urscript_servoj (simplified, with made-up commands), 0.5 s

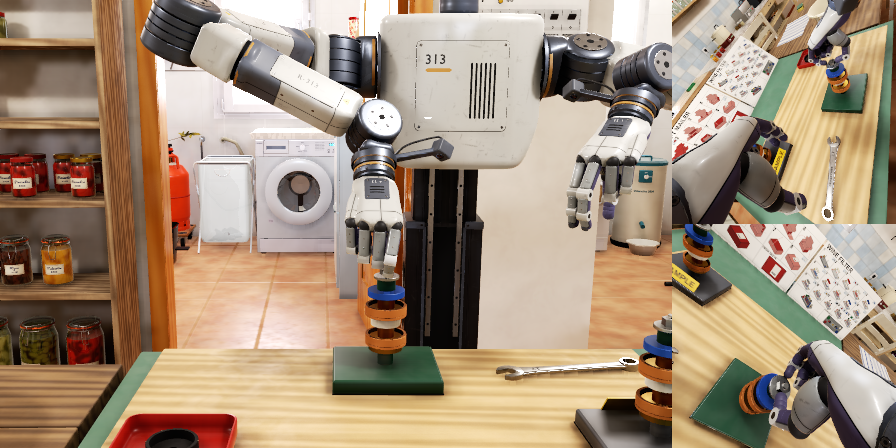R joints 104 41 -127 134 38 -69 107, 440 -135 159, -1 -1 -100, 100 5 -1, 11, tips 18 29 107, 18 66 108, 7 44 74, -10 40 66, -21 40 59. L joints 57 65 -56 140 65 -70 31, 404 157 244, 0 -1 -100, -76 65 0, 77, tips 15 -1 124, 24 -93 126, 6 -93 126, -10 -41 66, -21 -39 59. Torso joints 731. Base. Camera 1378 -158 423, -98 -5 -20, -5 100 0
right: servoj([1.8178, 0.7182, -2.2210, 2.3455, 0.6626, -1.2040, 1.8617])
right: rq_move(225)
right: set_thumb([0.018, 0.029, 0.107])
right: set_index([0.018, 0.066, 0.108])
right: set_middle([0.007, 0.044, 0.074])
right: set_ring([-0.010, 0.040, 0.066])
right: set_little([-0.021, 0.040, 0.059])
left: servoj([0.9870, 1.1290, -0.9811, 2.4391, 1.1350, -1.2151, 0.5363])
left: rq_move(50)
left: set_thumb([0.015, -0.001, 0.124])
left: set_index([0.024, -0.093, 0.126])
left: set_middle([0.006, -0.093, 0.126])
left: set_ring([-0.010, -0.041, 0.066])
left: set_little([-0.021, -0.039, 0.059])
set_torso([0.731])
set_base([0.000, 0.000, 0.0000])

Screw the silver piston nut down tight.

right: servoj([2.0453, 0.7988, -2.4995, 2.2269, 0.7776, -0.4306, 1.0555])
right: rq_move(224)
right: set_thumb([0.018, 0.028, 0.106])
right: set_little([-0.021, 0.039, 0.059])
left: servoj([0.9883, 1.1278, -0.9813, 2.4393, 1.1351, -1.2175, 0.5369])
left: set_index([0.024, -0.094, 0.126])
left: set_ring([-0.010, -0.041, 0.067])
set_base([0.000, 0.000, 0.0001])
